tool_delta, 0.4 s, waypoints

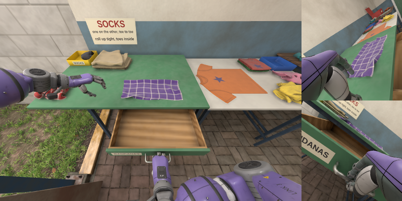R 28 559 102, 1 95 33, 1 -33 95, 0, tips 17 43 123, 24 53 125, 5 54 124, -12 57 122. L -284 372 407, 29 93 24, -72 37 -59, 52, tips 15 -14 125, 21 -80 125, 4 -80 126, -13 -81 121. Base. Head 0 48. Camera 1285, 0 74 67, 100 0 0

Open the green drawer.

R502491493500500500500t503522490i496485493m500492497r501497499 L500500499500500500501t500500500i500500500m500501500r500500500 B500500500 E500499
